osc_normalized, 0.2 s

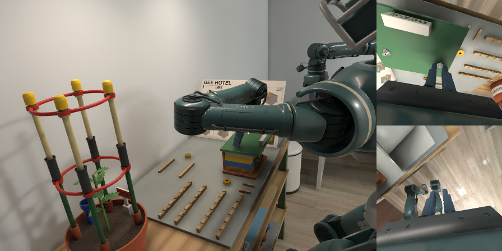R 329 -228 194, 0 1 -100, 3 -100 -1, 18. L 371 192 144, 29 14 -95, -41 91 1, 14. Base. Camera -236 798 566, 77 -51 -37, -58 -80 -11

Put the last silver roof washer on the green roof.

[0.000, 0.000, 0.000, 0.000, 0.000, 0.000, 0.68, 0.000, 0.000, -0.030, 0.000, 0.000, 0.000, 0.48, 0.000, 0.000, 0.000]
